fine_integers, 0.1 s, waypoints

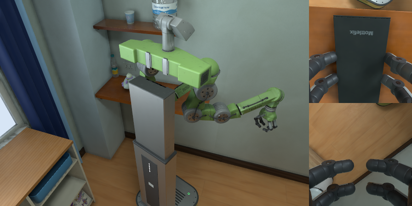R 370 -479 1084, 0 0 -100, 33 94 0, 15, tips 18 -16 130, 18 15 130, -18 15 130, -18 -15 131. L 454 67 936, 0 0 -100, -37 93 1, 64, tips 19 39 146, 18 -40 146, -18 -41 146, -18 39 146. Base. Camera -809 -676 2093, 58 54 -61, 66 -75 -4
37038,-47949,108448,-5216,-30970,38,1479,1843,-1558,13039,1842,1522,13027,-1842,1510,13045,-1842,-1545,13063,45400,6740,93595,5956,-30828,-77,6391,1851,3944,14612,1842,-4047,14616,-1842,-4093,14621,-1842,3892,14614,0,0,0

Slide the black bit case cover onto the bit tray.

37118,-47878,108452,-5216,-30969,43,1484,1843,-1499,13000,1842,1493,12998,-1842,1489,13016,-1842,-1470,12999,45653,6759,93666,5953,-30831,-81,4918,1851,2343,14344,1842,-1523,14137,-1842,-1676,14239,-1842,1385,14141,-11,14,1
